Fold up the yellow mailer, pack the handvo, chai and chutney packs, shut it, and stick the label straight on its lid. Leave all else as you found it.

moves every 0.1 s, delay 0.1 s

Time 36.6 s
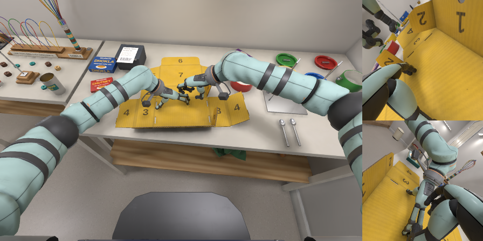C557 R511609352480598505406479527025t513513591i513566591m506537562e602568299 L492636357500600501402500480081t514528592i517394592m503391590e424587298 E500552

R547486501
R547497501
R545505501
R541511502
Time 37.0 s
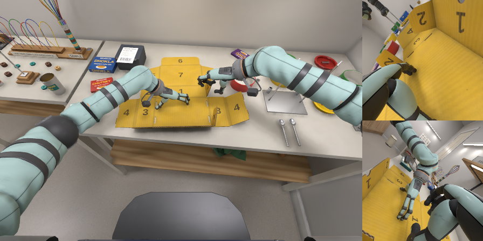C557 R530605353474596508408473527025t513513591i513566591m506537562e613567290 L492636357500600501402500480081t513528592i516394592m503391590e423587298 E500552

R537515501
R532517501
R527511501
R518487501
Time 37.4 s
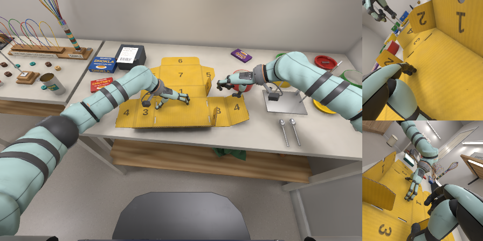C557 R546611353474596507408473526025t513513591i513566591m506537562e617570284 L492636357500600501402500480081t513528592i516394592m503391590e423587298 E500552

R509465500
R502471500
hold
hold
